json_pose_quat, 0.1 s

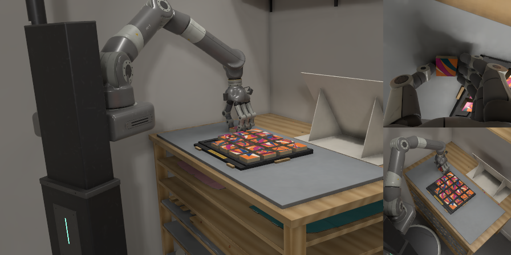R 699 -38 39, -1 -3 -100, -25 -97 3, 55, tips 0 -40 176, 30 38 178, 0 38 178, -30 38 178. Base. Camera -777 -997 482, 75 62 -24, 62 -78 -6
{"arm": {"position": [0.699, -0.038, 0.039], "rotation": [0.015, 0.992, -0.125, -0.003], "gripper": 0.055, "thumb": [0.000, -0.040, 0.176], "index": [0.030, 0.038, 0.178], "middle": [0.000, 0.038, 0.178], "ring": [-0.030, 0.038, 0.178]}, "base": [0.000, 0.000, 0.000]}

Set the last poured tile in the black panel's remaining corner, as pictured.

{"arm": {"gripper": 0.046, "thumb": [0.000, -0.036, 0.176], "index": [0.030, 0.033, 0.178], "middle": [0.000, 0.033, 0.178], "ring": [-0.030, 0.033, 0.178]}}
